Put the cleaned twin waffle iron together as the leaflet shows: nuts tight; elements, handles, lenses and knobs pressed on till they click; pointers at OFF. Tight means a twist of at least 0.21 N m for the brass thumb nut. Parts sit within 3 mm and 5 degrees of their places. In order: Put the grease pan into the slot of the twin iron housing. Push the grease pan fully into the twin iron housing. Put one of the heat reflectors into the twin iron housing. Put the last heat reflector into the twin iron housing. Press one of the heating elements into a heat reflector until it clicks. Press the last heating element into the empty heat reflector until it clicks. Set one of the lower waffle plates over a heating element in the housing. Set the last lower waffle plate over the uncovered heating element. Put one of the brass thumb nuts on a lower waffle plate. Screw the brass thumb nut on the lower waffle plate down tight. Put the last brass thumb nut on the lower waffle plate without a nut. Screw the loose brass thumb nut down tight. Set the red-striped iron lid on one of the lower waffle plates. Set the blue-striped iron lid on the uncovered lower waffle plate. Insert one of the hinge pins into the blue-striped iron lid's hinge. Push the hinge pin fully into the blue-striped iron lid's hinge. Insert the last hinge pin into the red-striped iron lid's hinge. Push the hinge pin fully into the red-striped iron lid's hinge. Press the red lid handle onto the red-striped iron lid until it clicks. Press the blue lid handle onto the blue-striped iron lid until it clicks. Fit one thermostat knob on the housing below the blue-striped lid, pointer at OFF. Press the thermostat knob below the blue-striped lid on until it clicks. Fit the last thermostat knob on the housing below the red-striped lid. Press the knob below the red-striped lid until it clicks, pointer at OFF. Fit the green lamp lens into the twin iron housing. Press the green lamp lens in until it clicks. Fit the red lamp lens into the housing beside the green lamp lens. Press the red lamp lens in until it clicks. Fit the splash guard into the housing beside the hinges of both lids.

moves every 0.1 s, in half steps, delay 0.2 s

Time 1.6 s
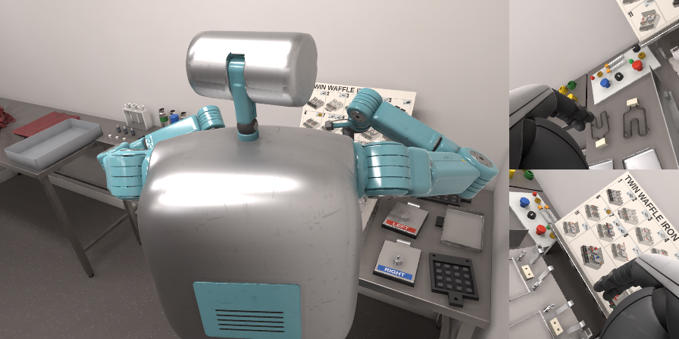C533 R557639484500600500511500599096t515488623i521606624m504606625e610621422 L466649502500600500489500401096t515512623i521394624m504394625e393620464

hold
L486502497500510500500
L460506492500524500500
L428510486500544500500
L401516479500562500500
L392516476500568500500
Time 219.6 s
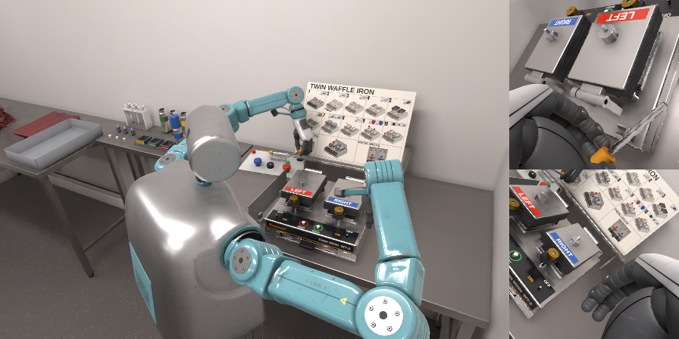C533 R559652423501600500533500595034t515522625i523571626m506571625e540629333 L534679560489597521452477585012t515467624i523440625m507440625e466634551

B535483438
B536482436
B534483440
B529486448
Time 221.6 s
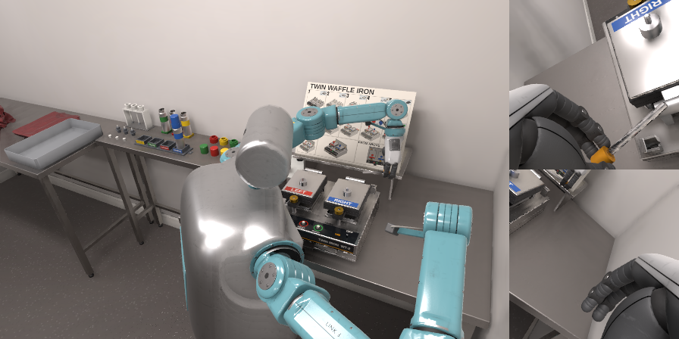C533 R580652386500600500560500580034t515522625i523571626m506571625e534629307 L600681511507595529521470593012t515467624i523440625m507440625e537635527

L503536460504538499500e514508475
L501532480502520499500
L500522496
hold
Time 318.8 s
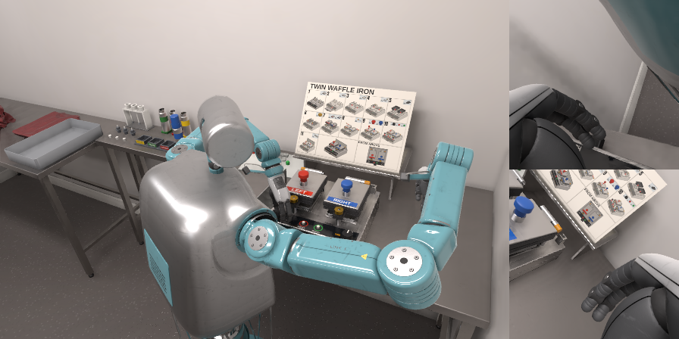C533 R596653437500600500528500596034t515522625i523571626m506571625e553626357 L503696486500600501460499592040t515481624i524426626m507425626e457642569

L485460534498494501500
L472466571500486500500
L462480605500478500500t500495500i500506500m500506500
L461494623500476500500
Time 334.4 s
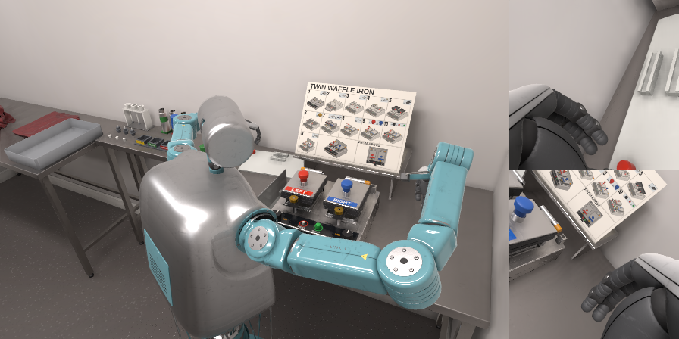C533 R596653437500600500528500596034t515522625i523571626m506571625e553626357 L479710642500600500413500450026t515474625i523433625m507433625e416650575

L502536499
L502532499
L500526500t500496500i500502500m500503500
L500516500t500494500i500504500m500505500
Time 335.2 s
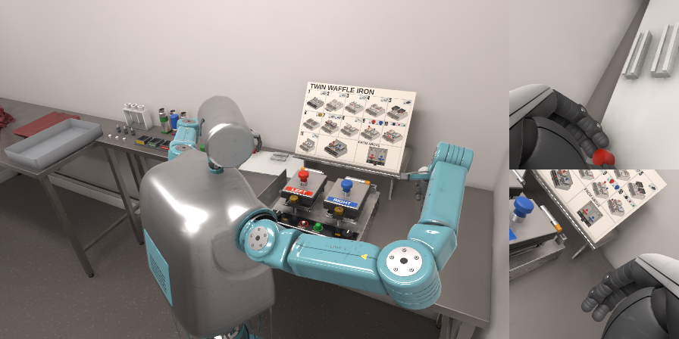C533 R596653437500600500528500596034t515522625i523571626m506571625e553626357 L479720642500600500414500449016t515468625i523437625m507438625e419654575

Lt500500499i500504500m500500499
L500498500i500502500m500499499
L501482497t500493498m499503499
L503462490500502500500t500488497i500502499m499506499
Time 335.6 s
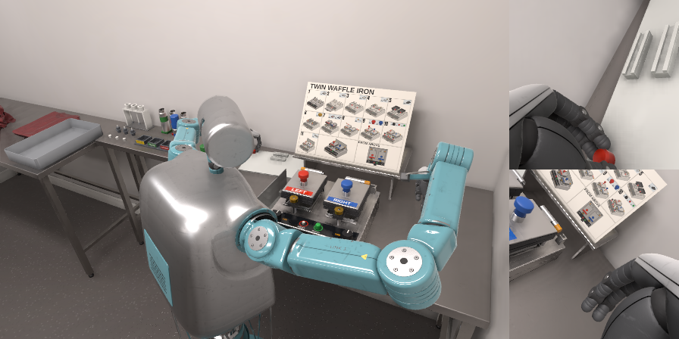C533 R596653437500600500528500596034t515522625i523571626m506571625e553626357 L479720642500600500414500449014t515469625i524440625m507439625e418654575

L508442467500510500500t500490498i500501499m500505499
L517430439500516500500i499503499m500505498
L522426416500520500500t500491498m500506497
L527430399500522500500i499504499m499507497
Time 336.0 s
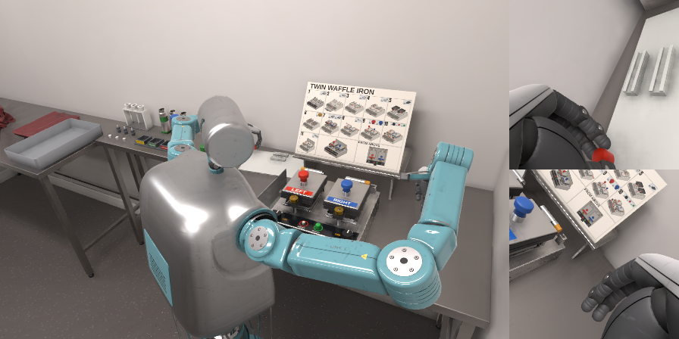C533 R596653437500600500528500596034t515522625i523571626m506571625e553626357 L481708635500600500411500455012t515466624i524440625m507439626e411649574

L530436391498526501500t501489497
L531440389497528499500t501488496i499504498
L532444386497528499500m500507497
L531448384498526501500t501489497
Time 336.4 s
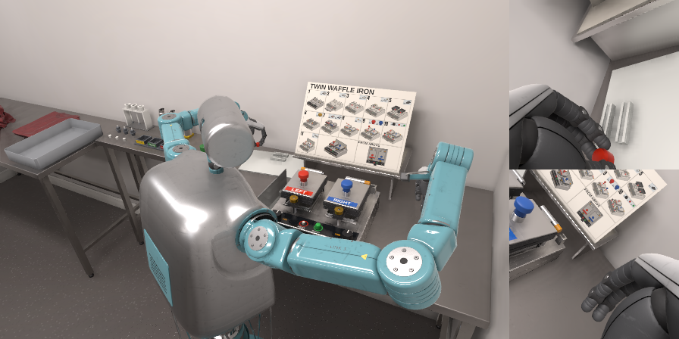C533 R596653437500600500528500596034t515522625i523571626m506571625e553626357 L487694612500600501404500472011t516466625i523440625m506440626e402646571

L533452382498528501500e498488501
L533454382498528501500e503484503
L534458381498528501500
L534462379498530501500
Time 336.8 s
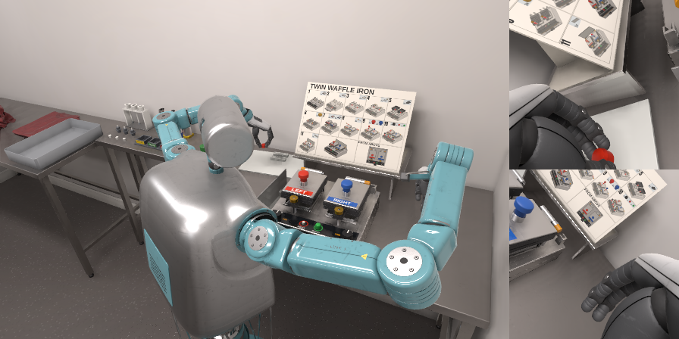C533 R596653437500600500528500596034t515522625i523571626m506571625e553626357 L494683587500600501400500491011t516466625i523440625m506440626e400643571

L534464379497530499500
L534466379497528499500
L534470379498528501500
L533474377498530501500e561476512
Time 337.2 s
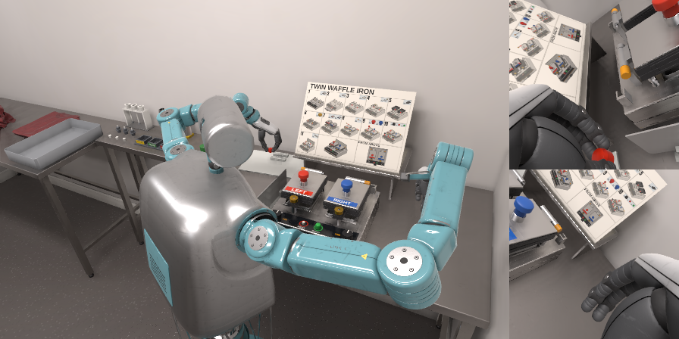C533 R596653437500600500528500596034t515522625i523571626m506571625e553626357 L501675561500600501401500513011t516466625i523440625m506440626e407641573

L535478376498530501500
L535480376500530500500
L535488376499530498500t499491497i500503499
L535492376497528499500t499492498i500502500
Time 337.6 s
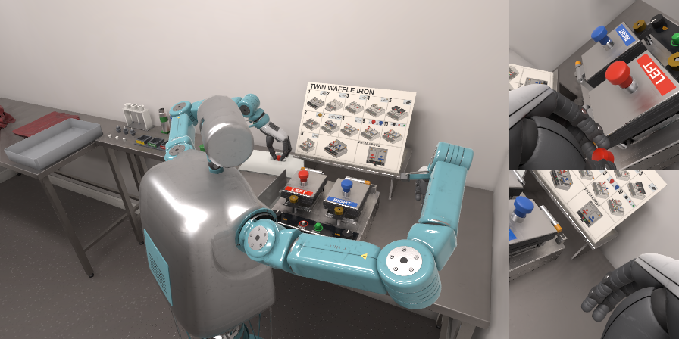C533 R596653437500600500528500596034t515522625i523571626m506571625e553626357 L508670534499600501406499534011t516466625i523440625m506440626e423636575

L535500376498528501500i500503500e606476486
L535510376500530500500t499491497e608480479
L534524379499530498500e607490471
L530540385497528499500t500489497i499503499
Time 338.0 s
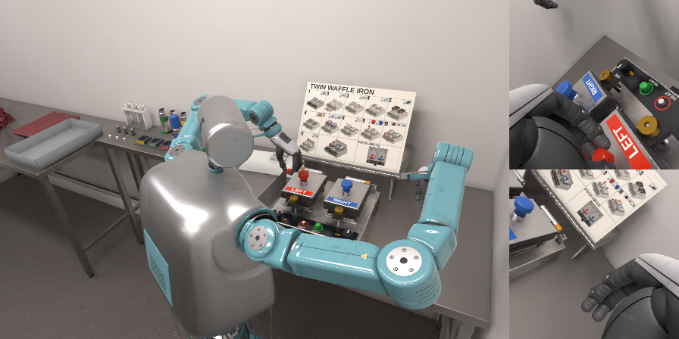C533 R596653437500600500528500596034t515522625i523571626m506571625e553626357 L515670507499600501416499554011t515466625i524440625m506440625e446631572

L527562401498522501500m500508497
L524578419497518499500
L515588447499512498500i500504499
L507586474499506498500
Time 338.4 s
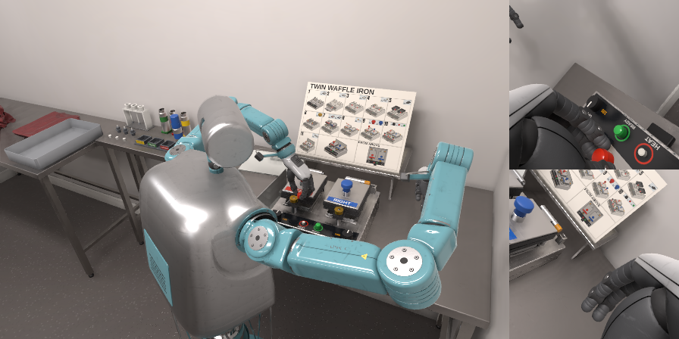C533 R596653437500600500528500596034t515522625i523571626m506571625e553626357 L521683485499600501427499568011t515466625i523441625m507440626e466635564

L503564490
L499538498500502500500
L500516500
hold
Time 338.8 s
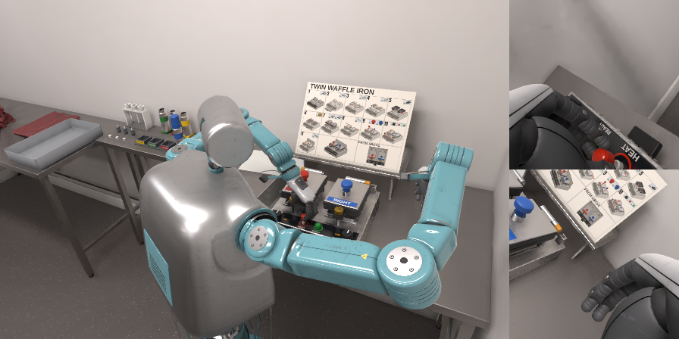C533 R596653437500600500528500596034t515522625i523571626m506571625e553626357 L522696481500600500429500570011t515466625i524441625m507440626e470644562

hold
hold
L499502503497500499500
L497504503497500497500
L496506501497500497500e491500506
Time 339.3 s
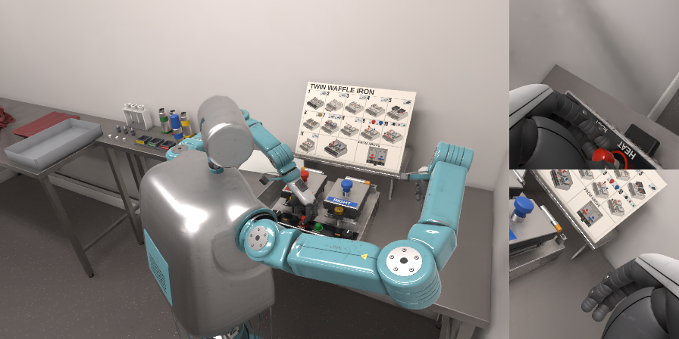C533 R596653437500600500528500596034t515522625i523571626m506571625e553626357 L522697481500600500429500571011t515466625i524441625m507440626e470644562

L498508501
L500510500
L500510500
L500510500
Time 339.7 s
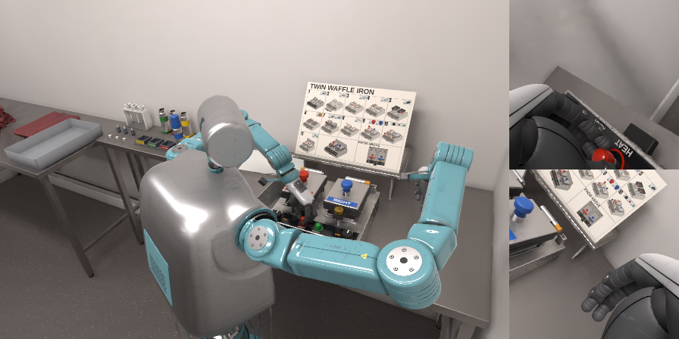C533 R596653437500600500528500596034t515522625i523571626m506571625e553626357 L521698482501600499429502571011t515466625i524441625m507440626e469645563

L500510500
L500510500
Lt501489497m499508496
L500500500
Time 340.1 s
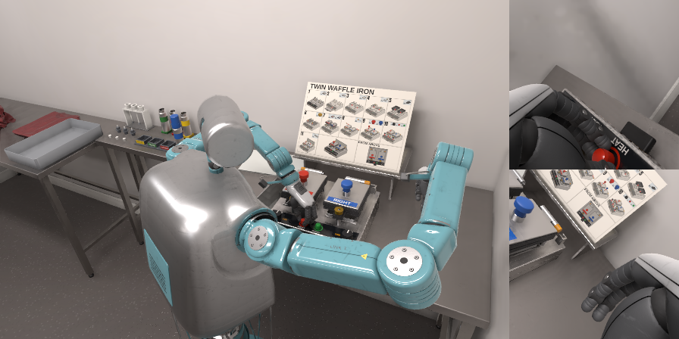C533 R596653437500600500528500596034t515522625i523571626m506571625e553626357 L522700481502600498429502571011t515466625i524441625m507440626e469646563

hold
hold
hold
hold
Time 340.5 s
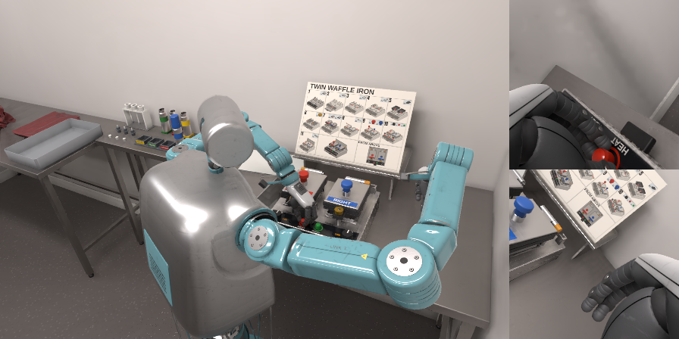C533 R596653437500600500528500596034t515522625i523571626m506571625e553626357 L522700481501600499429502571011t516466625i524441625m506440625e469646563

hold
Li499503499
L501502502t500495499i499501500m500504499
Lt500501500i500499500m500499500
hold
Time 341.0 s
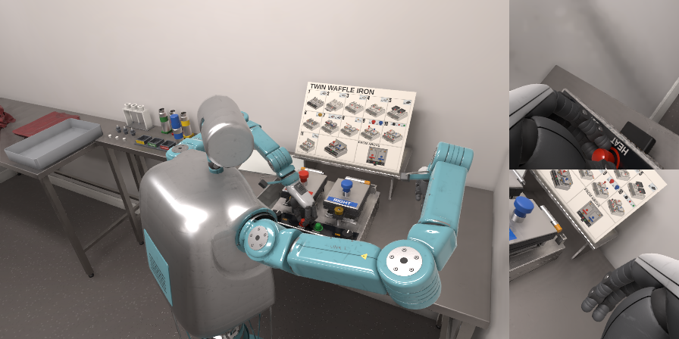C533 R596653437500600500528500596034t515522625i523571626m506571625e553626357 L522700481501600498429502571011t516467625i524441625m506440625e469646563

Lt500502500i500498500m500498500
Lt500502500i500498500m500498500
Lt500504500i500497500m500497500
L500500500t499507500i500495500m500495500
Lt499507499m500496500
